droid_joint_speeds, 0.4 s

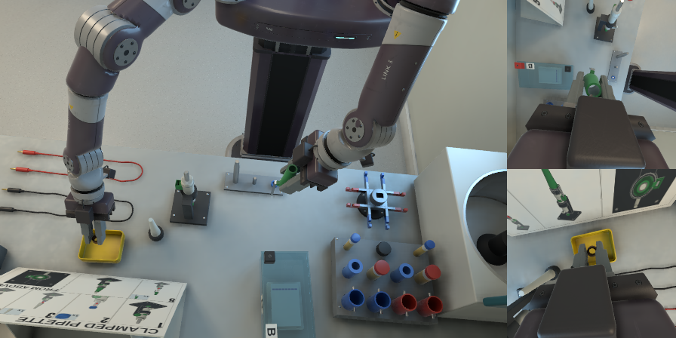R joints 37 99 -10 68 -87 -17 54, 536 -464 864, 49 0 -87, -1 -100 0, 19. L joints -17 39 19 92 -130 -32 63, 460 -34 1107, -1 -43 -90, -100 1 0, 29. Torso joints 927. Base. Camera 830 -137 1809, -48 4 -88, -6 99 8

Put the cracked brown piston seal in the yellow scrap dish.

[0.00, 0.47, -0.08, -0.57, -0.53, -0.02, 0.56, 1.00, 0.00, 0.00, 0.00, 0.00, 0.00, 0.00, 0.00, 1.00, 0.000, 0.000, 0.000, 0.000]
